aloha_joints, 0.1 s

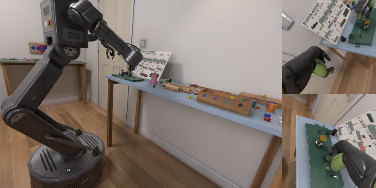R joints 43 36 -54 104 52 -64 3, 481 -91 840, 1 -3 -100, 65 76 -1, 20, tips 15 22 124, 15 71 125, 7 44 73, -10 39 65, -22 40 58. L joints 55 57 -47 99 78 -67 -8, 524 262 955, 1 0 -100, -77 64 0, 13, tips 15 -27 124, 15 -67 125, 6 -44 74, -10 -41 66, -21 -40 60. Torso joints 422. Base. Camera -280 -934 1005, 72 64 -28, 68 -72 9
[0.957, 0.994, -0.825, 1.722, 1.354, -1.171, -0.134, 0.13, 0.015, -0.027, 0.124, 0.015, -0.067, 0.125, 0.006, -0.044, 0.074, -0.010, -0.041, 0.066, -0.021, -0.040, 0.060, 0.754, 0.635, -0.948, 1.809, 0.915, -1.125, 0.045, 0.21, 0.015, 0.022, 0.124, 0.015, 0.071, 0.125, 0.007, 0.044, 0.073, -0.010, 0.039, 0.065, -0.022, 0.040, 0.058, 0.422, 0.000, 0.000, 0.000]

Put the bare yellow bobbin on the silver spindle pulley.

[0.957, 0.994, -0.825, 1.722, 1.354, -1.171, -0.134, 0.13, 0.015, -0.027, 0.124, 0.015, -0.067, 0.125, 0.006, -0.044, 0.074, -0.010, -0.041, 0.066, -0.021, -0.039, 0.059, 0.773, 0.639, -0.939, 1.828, 0.930, -1.153, 0.056, 0.21, 0.015, 0.023, 0.125, 0.015, 0.071, 0.125, 0.007, 0.044, 0.074, -0.010, 0.040, 0.066, -0.022, 0.040, 0.059, 0.422, 0.000, 0.000, 0.000]
